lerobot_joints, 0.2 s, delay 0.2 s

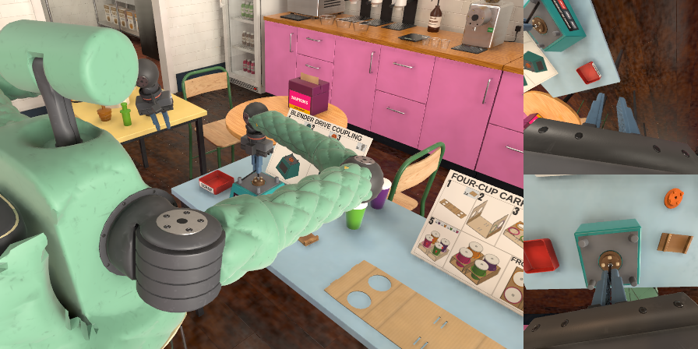R joints 80 7 -87 83 -101 90 72, 773 212 187, 0 0 -100, 6 -100 0, 4. L joints 126 85 -119 135 -100 87 -83, 568 454 361, 28 12 -95, -72 68 -13, 24. Torso joints 712. Base. Camera -211 -656 946, 65 56 -51, 65 -76 -1
{"right_j1.pos": 79.5, "right_j2.pos": 6.7, "right_j3.pos": -86.9, "right_j4.pos": 82.6, "right_j5.pos": -100.9, "right_j6.pos": 90.0, "right_j7.pos": 72.4, "right_grip.pos": 4, "left_j1.pos": 125.9, "left_j2.pos": 84.7, "left_j3.pos": -118.5, "left_j4.pos": 134.7, "left_j5.pos": -99.9, "left_j6.pos": 87.4, "left_j7.pos": -82.8, "left_grip.pos": 22, "t1.pos": 712.2, "forward.pos": 0.0, "left.pos": 0.0, "turn_left.pos": 0.0}

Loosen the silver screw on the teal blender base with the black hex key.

{"right_j1.pos": 77.4, "right_j2.pos": 5.9, "right_j3.pos": -84.2, "right_j4.pos": 81.9, "right_j5.pos": -103.4, "right_j6.pos": 92.4, "right_j7.pos": 123.6, "right_grip.pos": 0, "left_j1.pos": 125.8, "left_j2.pos": 84.7, "left_j3.pos": -118.5, "left_j4.pos": 134.7, "left_j5.pos": -99.9, "left_j6.pos": 87.4, "left_j7.pos": -82.8, "left_grip.pos": 22, "t1.pos": 712.3, "forward.pos": 0.0, "left.pos": 0.0, "turn_left.pos": 0.0}
